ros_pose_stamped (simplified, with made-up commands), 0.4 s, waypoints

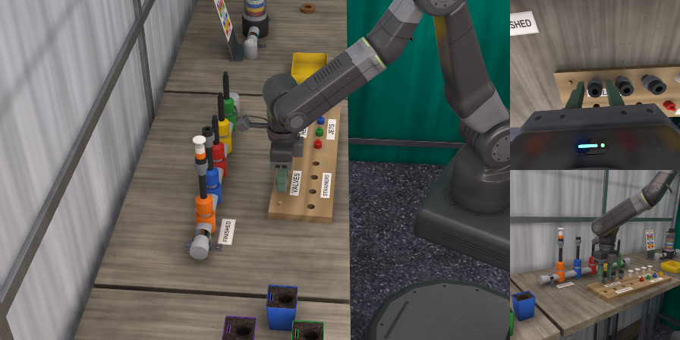R 432 297 48, 0 0 -100, 45 -90 0, 40. Base. Camera -189 1369 1063, 43 -66 -62, -84 -53 -1
pose: {position: {x: 0.4325, y: 0.2969, z: 0.0477}, orientation: {x: 0.973, y: 0.229, z: -0.002, w: 0.002}}
gripper: {position: 0.0398}
base: {forward: 0.0000, left: 0.0000, turn_left: 0.000}

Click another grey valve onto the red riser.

pose: {position: {x: 0.4325, y: 0.2969, z: 0.0480}, orientation: {x: 0.973, y: 0.229, z: -0.001, w: -0.001}}
gripper: {position: 0.0188}
